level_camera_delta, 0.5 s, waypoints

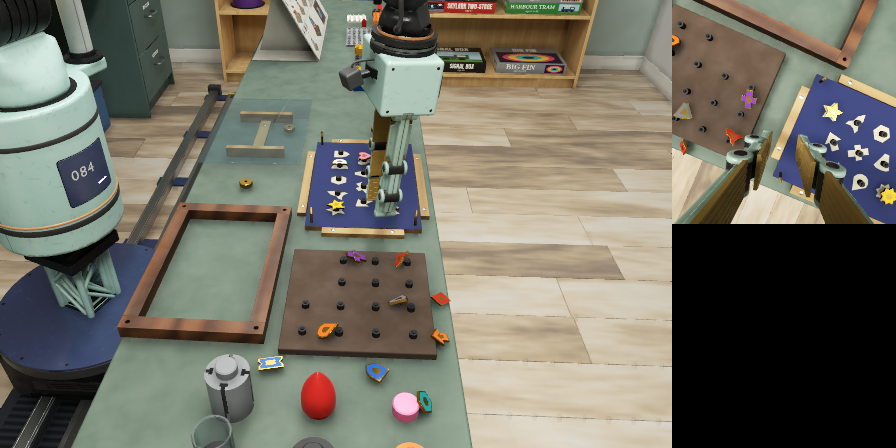R 73 505 760, -7 100 -1, -22 0 98, 37. Base. Camera 589, 0 60 80, 100 0 0

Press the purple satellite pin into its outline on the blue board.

R467507424497509511500 B500500500
